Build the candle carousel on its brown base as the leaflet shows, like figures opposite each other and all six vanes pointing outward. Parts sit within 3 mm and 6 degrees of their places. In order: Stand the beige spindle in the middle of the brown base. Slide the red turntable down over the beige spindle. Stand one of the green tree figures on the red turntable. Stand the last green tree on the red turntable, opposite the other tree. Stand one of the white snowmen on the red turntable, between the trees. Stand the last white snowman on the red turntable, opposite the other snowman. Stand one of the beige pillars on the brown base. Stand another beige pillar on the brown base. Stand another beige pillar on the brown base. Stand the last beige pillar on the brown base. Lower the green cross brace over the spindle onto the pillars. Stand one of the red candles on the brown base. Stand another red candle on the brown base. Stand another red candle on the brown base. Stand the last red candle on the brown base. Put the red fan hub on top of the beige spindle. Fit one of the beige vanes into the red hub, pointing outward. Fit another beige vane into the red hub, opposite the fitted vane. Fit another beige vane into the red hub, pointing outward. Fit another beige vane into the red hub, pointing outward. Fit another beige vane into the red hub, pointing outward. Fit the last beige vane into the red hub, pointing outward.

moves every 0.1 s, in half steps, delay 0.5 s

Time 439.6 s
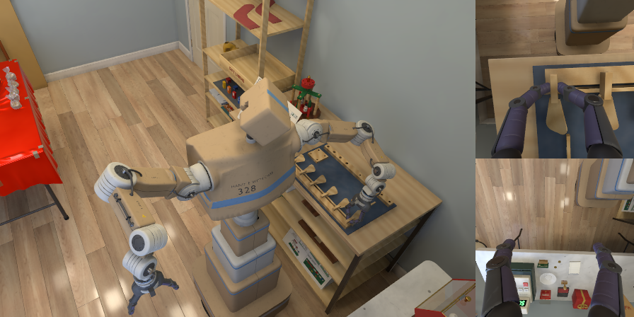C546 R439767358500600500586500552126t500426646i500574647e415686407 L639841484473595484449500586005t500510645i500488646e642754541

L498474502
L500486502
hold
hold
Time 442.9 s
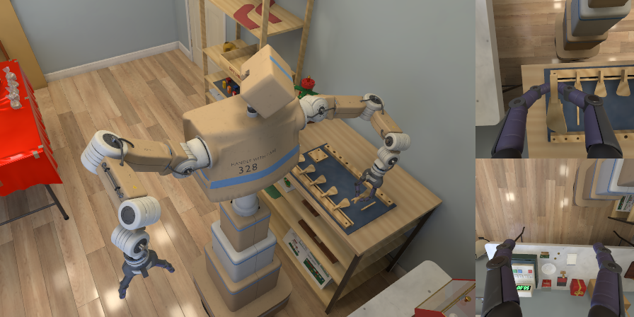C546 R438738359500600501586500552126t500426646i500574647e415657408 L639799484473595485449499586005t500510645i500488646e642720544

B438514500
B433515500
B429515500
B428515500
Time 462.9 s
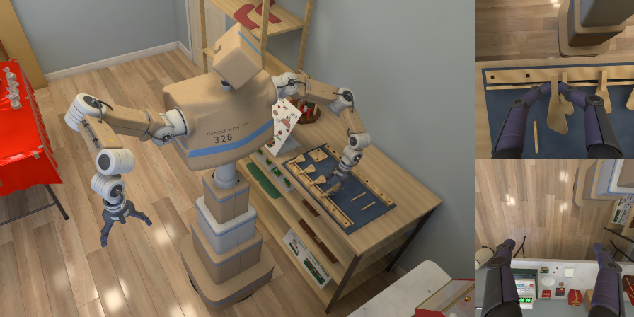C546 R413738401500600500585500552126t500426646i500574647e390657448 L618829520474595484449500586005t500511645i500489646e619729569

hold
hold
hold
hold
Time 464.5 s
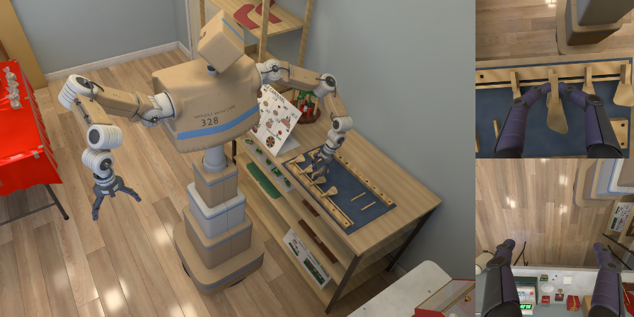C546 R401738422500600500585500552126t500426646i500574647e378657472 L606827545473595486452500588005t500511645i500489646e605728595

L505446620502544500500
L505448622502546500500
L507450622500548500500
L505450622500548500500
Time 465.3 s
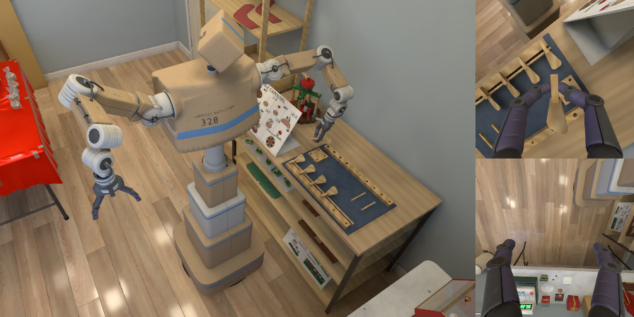C546 R401738423500600500585500552126t500426646i500574647e378657472 L608806591471596503509500600005t500511645i500489646e601706619

L505460622500548500500
L505462628500548500500
L505466628500550498500
L505466628502550498500
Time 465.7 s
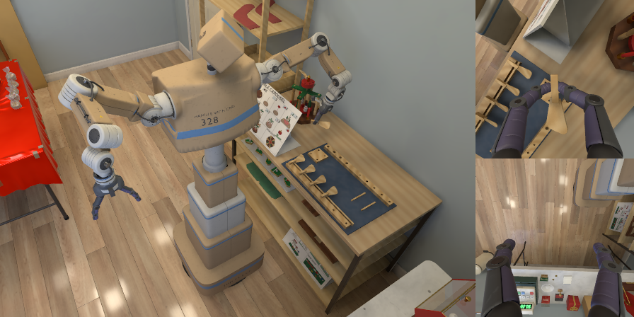C546 R401738423500600500585500552126t500426646i500574647e378657471 L610796616474596512541500591005t500511645i500489646e595694627

L505468628502550498500
L505470628500550498500
L503476624500548498500
L503480618502544498500
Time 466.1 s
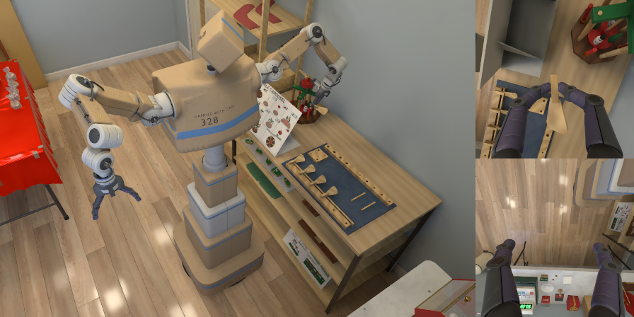C546 R401738423500600500585500552126t500426646i500574647e378657471 L611789642480596519569500573005t500511645i500489646e588684632

L503484600502538498500
L502490576500530498500
L500494548500520498500
L500498526502510500500
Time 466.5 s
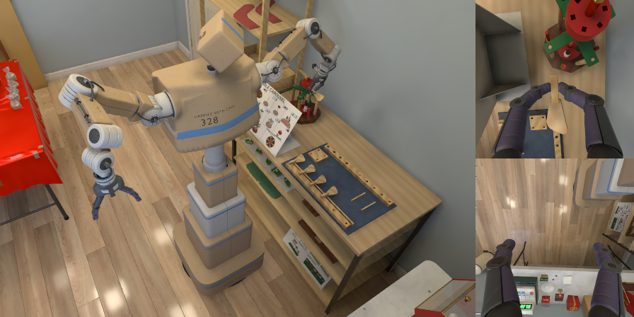C546 R401738423500600500585500552126t500426646i500574647e378657471 L613784668488596525590500545005t500511645i500489646e583678634

L500498510502504500500
L498498504
L498498502500502498500
hold
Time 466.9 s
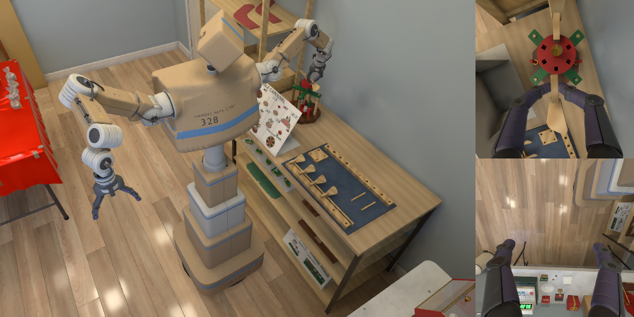C546 R401738423500600500585500552126t500426646i500574647e378657471 L614781687495596527598499521005t500511645i500489646e582680637

hold
hold
hold
hold
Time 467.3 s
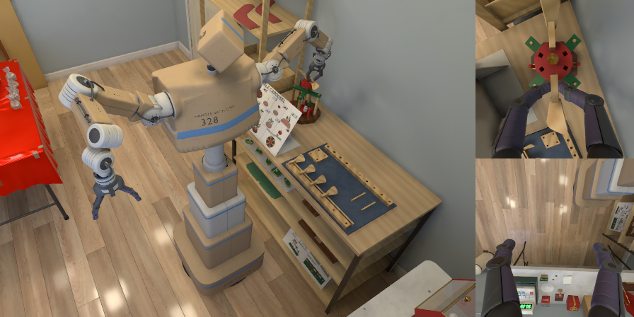C546 R401738423500600500585500552126t500426646i500574647e378657471 L614781689496596527598499518005t500511645i500489646e582681637

hold
L496498502500500502500
L496502502498500508500
L496506502496500508500
L498508502
L498508502
L498508500
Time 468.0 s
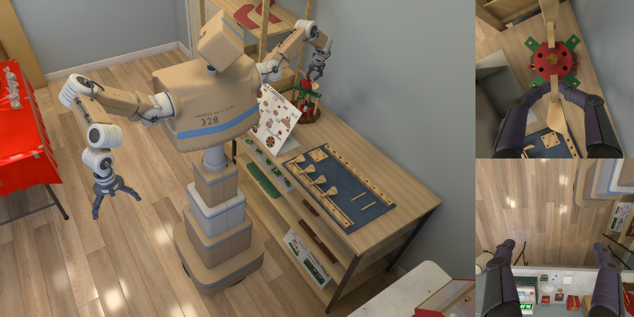C546 R401738423500600500585500552126t500426646i500574647e378657471 L614781689496596527598499517005t500511645i500489646e581681637

L496508500
L498510500
L498508500
L498508500
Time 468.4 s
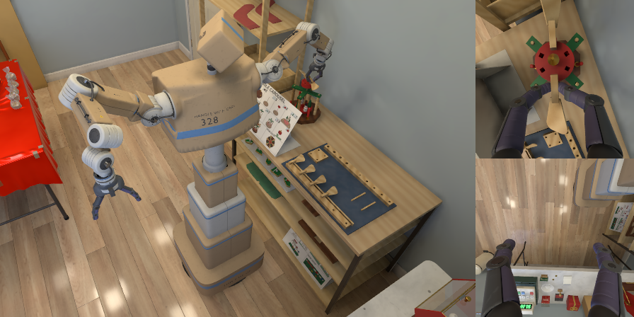C546 R401738423500600500585500552126t500426646i500574647e378657471 L614783689492596526598503517005t500511645i500489646e583684637

L498508500
L498510500
L498506500
hold
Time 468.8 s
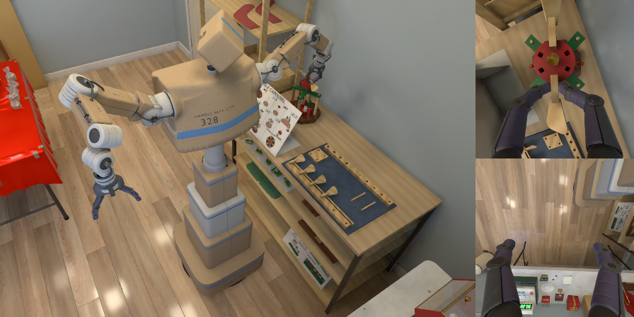C546 R401738423500600500585500552126t500426646i500574647e378657471 L614785690492596526598503517005t500511645i500489646e584686637

hold
L496498500t500483492i500529484
Lt500494498i500510496
Lt500501500i500499500
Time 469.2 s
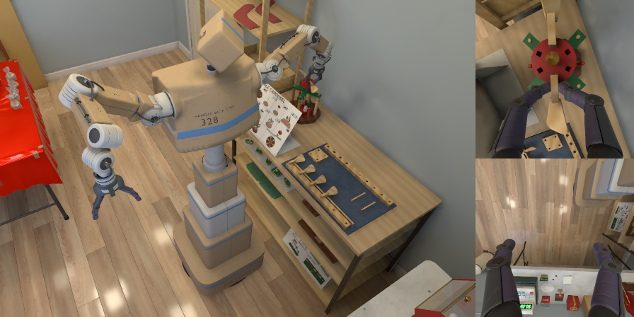C546 R401738423500600500585500552126t500426646i500574647e378657471 L614788689493596526598503517005t500511645i500489646e584688637

Lt500503500i500497500
Lt500505500i500496500
Lt500518500i500482499
Li500483500
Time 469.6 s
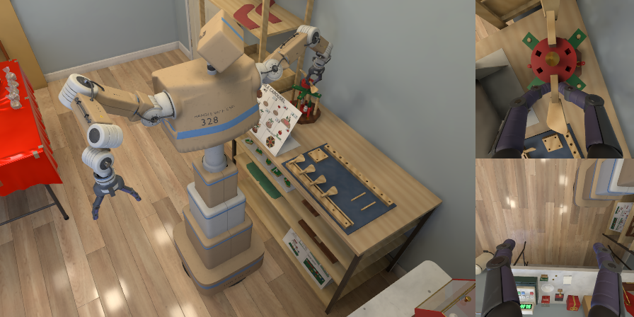C546 R401738423500600500585500552126t500426646i500574647e378657471 L614788689493596526598503517005t500511645i500489646e584688637

Lt500511500i500487500
Li500495500
hold
L498496500
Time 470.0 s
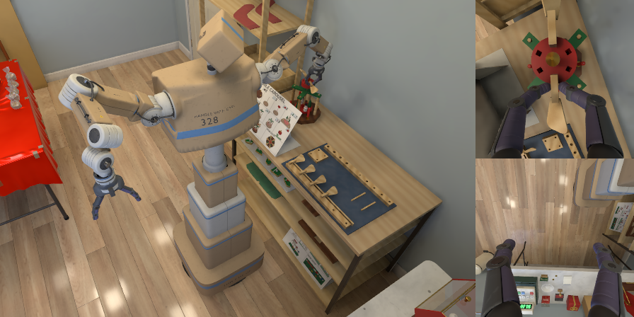C546 R401738423500600500585500552126t500426646i500574647e378657471 L614788690493596526598503517012t500515646i500486647e584688637

L498492498
L500486498
L500474494
L500466490
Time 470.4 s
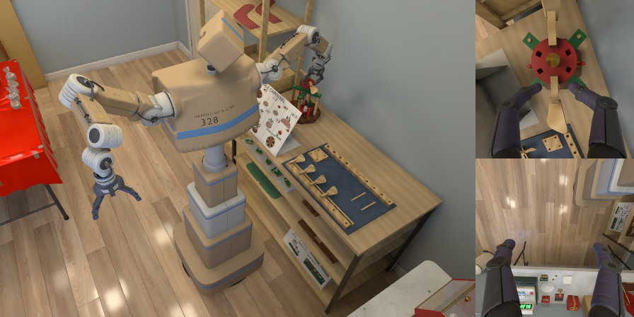C546 R401738423500600500585500552126t500426646i500574647e378657471 L614788690493596526598503517043t500530646i500471647e584688637

L500462478500502500500
L500464462498506500500
L500474438496512500500e484456494
L500488416494516500500
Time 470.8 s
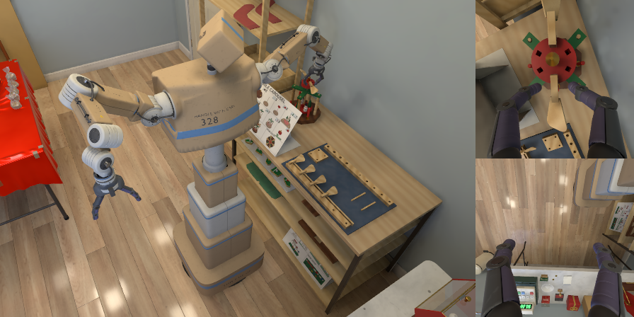C546 R401738423500600500585500552126t500426646i500574647e378657471 L614787689493596526598503517043t500531646i500470647e584687637

L499502394494520500500
L497512382494524500500
L497520376492526500500
L497524376492526500500
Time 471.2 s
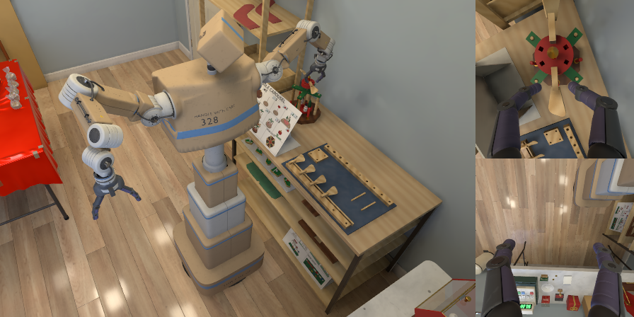C546 R401738423500600500585500552126t500426646i500574647e378657471 L615781685493596526599503515043t500530646i500470646e583680635

L497526380492526500500
L499528380492526500500
L497530380492526500500
L499532382492524500500e530532490
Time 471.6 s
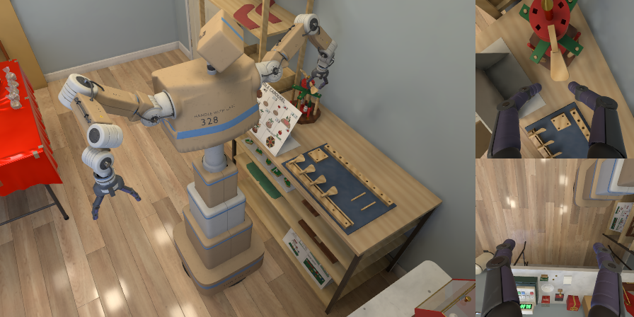C546 R401738423500600500585500552126t500426646i500574647e378657471 L615781665497597524600503502043t500530646i500470646e580672633

L497534382492524500500e534544490
L499534382492524502500
L499534382494526502500
L499536380494526502500
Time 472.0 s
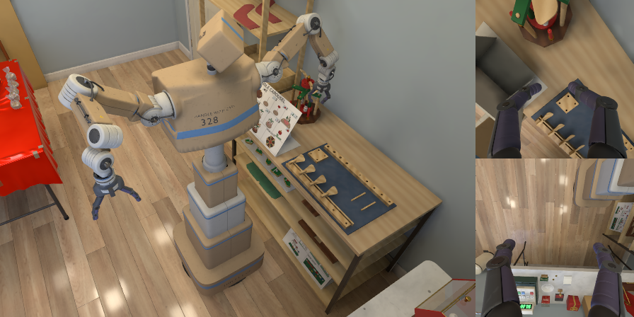C546 R401738423500600500585500552126t500426646i500574647e378657471 L615786639501598519598503483043t500530646i500470646e583672630

L497538382494526500500
L497540384494524500500
L497542384494524502500
L499542386494524502500
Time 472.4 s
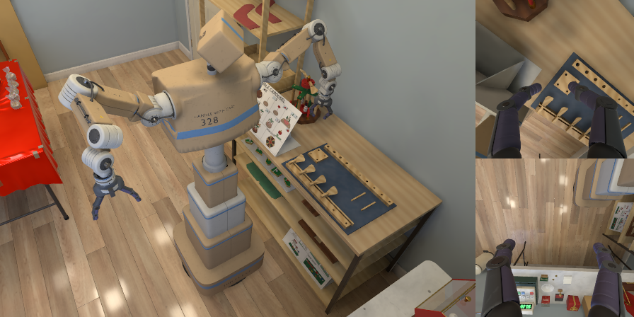C546 R401738423500600500585500552126t500426646i500574647e378657471 L615793615503599514594502466043t500530646i500470646e590680628

L499544384494526502500
L499544384496526500500
L499546386496524502500e511586412
L497546384496524502500e511560398
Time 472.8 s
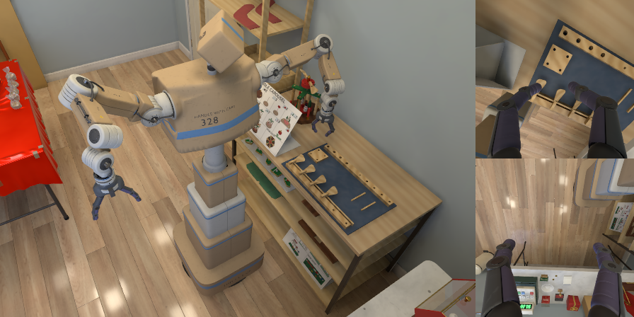C546 R401738423500600500585500552126t500426646i500574647e378657471 L615802590504599510586501449043t500530646i500470646e599696621

L499546388496524500500e505548396
L499548388496524500500e495548394
L499550394496522502500
L499548402496522502500
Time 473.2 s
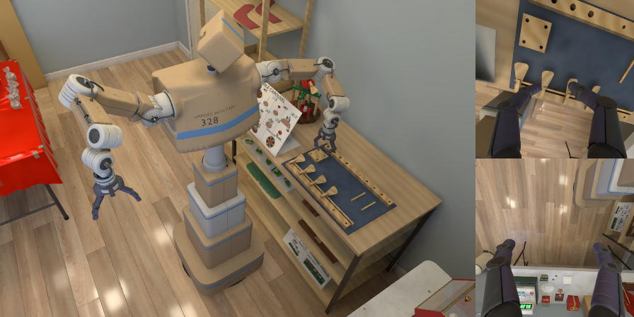C546 R401738423500600500585500552126t500426646i500574647e378657472 L615811566503600505576501435043t500530646i500470646e604719609

L502542422496518500500
L500534438496514500500
L500520466
L500510484498504498500
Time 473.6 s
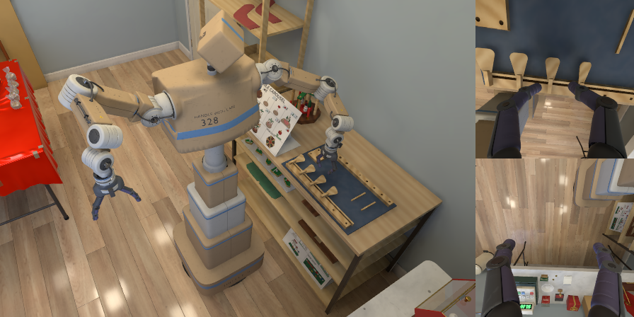C546 R401738422500600500585500552126t500426646i500574647e378657472 L615821542501600503564501423043t500530646i500470646e605731588

L502504496
L500502498
hold
hold
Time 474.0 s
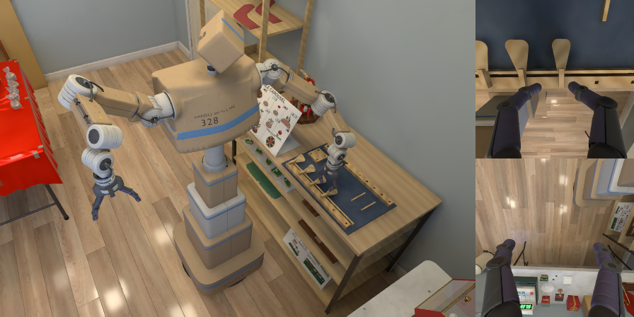C546 R401738422500600500585500552126t500426646i500574647e377657472 L615830525499600501553501415043t500530646i500470646e601737570

hold
hold
hold
hold
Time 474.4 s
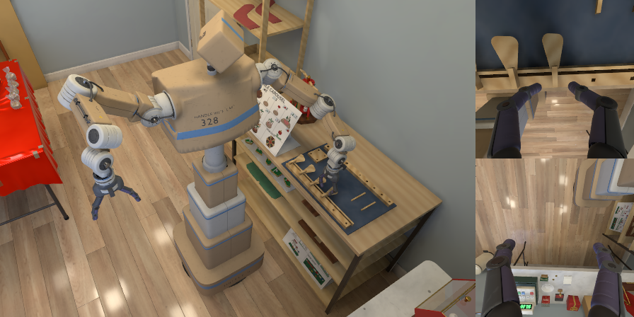C546 R401738423500600500585500552126t500426646i500574647e377657472 L616832522500600500551500414043t500530646i500470646e600738566

hold
L500498504
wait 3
L500502504t500495500i500505500
L500510504
L498522504i500505500
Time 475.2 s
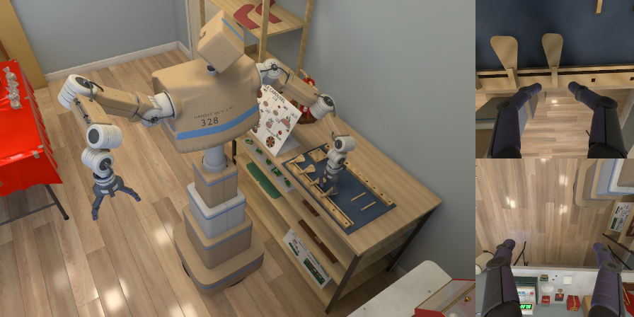C546 R401738422500600500585500552126t500426646i500574647e377657472 L616833522500600500551500414043t500530646i500470646e599738567

L498530502t500496500i500505500
L498534502t500496500i500505500
L500532502t500496500i500505500
L498524502t500496500i500505500
L498512502t500496500i500505500
